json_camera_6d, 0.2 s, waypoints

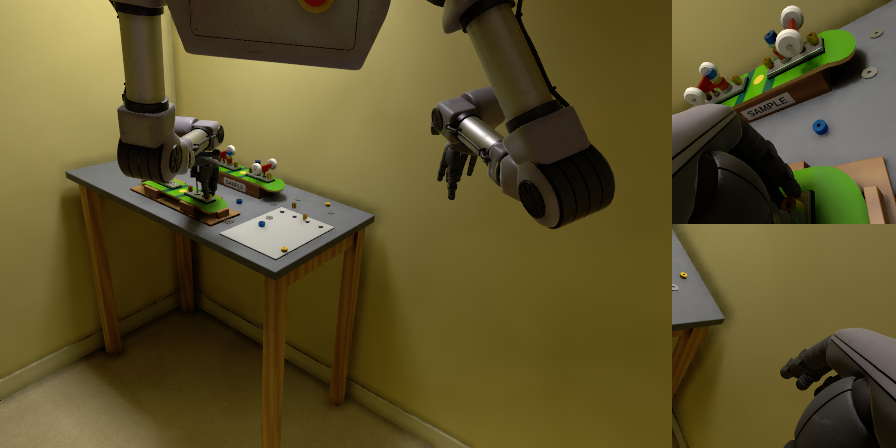R 256 -88 1041, -8 90 43, 9 -42 90, 96, tips 15 -12 123, 26 105 124, 5 106 125, -16 106 122, -40 102 103. L -361 -90 1296, -9 90 43, -17 41 -90, 8, tips 15 -35 125, 21 -58 126, 5 -57 126, -11 -40 66, -27 -37 59. Base. Camera 1348, 8 -90 -43
{"right": {"position": [0.256, -0.088, 1.041], "rotation": [-0.993, -0.113, 0.043, 0.087, -0.419, 0.904], "gripper": 0.096, "thumb": [0.015, -0.012, 0.123], "index": [0.026, 0.105, 0.124], "middle": [0.005, 0.106, 0.125], "ring": [-0.016, 0.106, 0.122], "little": [-0.040, 0.102, 0.103]}, "left": {"position": [-0.361, -0.090, 1.296], "rotation": [0.981, 0.155, -0.113, -0.168, 0.410, -0.896], "gripper": 0.008, "thumb": [0.015, -0.035, 0.125], "index": [0.021, -0.058, 0.126], "middle": [0.005, -0.057, 0.126], "ring": [-0.011, -0.040, 0.066], "little": [-0.027, -0.037, 0.059]}, "base": [0.000, 0.000, 0.000]}

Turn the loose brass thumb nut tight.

{"right": {"position": [0.256, -0.088, 1.041], "rotation": [-0.993, -0.113, 0.043, 0.087, -0.419, 0.904], "gripper": 0.096, "thumb": [0.015, -0.012, 0.123], "index": [0.026, 0.105, 0.124], "middle": [0.005, 0.106, 0.125], "ring": [-0.016, 0.106, 0.122], "little": [-0.040, 0.102, 0.103]}, "left": {"position": [-0.361, -0.090, 1.296], "rotation": [0.926, 0.233, -0.297, -0.367, 0.364, -0.856], "gripper": 0.006, "thumb": [0.015, -0.036, 0.124], "index": [0.021, -0.056, 0.125], "middle": [0.005, -0.053, 0.125], "ring": [-0.011, -0.040, 0.066], "little": [-0.027, -0.037, 0.059]}, "base": [0.000, 0.000, 0.000]}
